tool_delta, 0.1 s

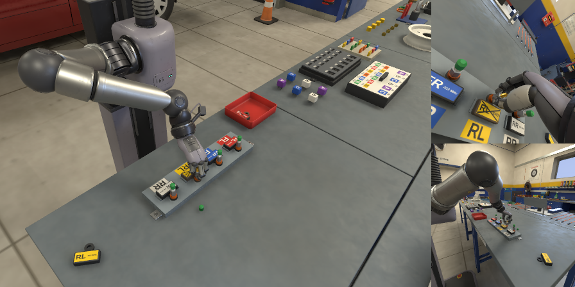R -22 620 558, 0 100 1, 55 1 -83, 7, tips 13 30 104, 19 49 105, 5 50 105, -8 36 46. Base. Camera 1524, 3 68 74, 100 -4 0

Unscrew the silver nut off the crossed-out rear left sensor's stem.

R500500499498500466493t499509497i499497499m500496498r500500500 B500500500
